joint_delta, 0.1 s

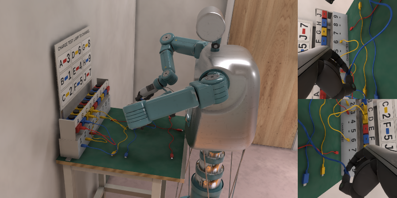R joints 97 42 -126 141 13 -87 68, 411 -186 120, 36 -44 -82, 80 59 3, 3, tips 16 34 106, 19 59 109, 6 45 63. L joints 80 25 -110 134 14 -100 60, 389 91 106, 38 44 -82, -76 65 0, 4, tips 17 -34 107, 18 -60 108, 6 -45 62. Torso joints 317. Base. Camera 155 1277 847, 13 -89 -43, -98 -17 5

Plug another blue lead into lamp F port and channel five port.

R557514506497527600429497t501514493i502486490m500500500 L546528505499518610428496t501489494i502510494m500500500 T501
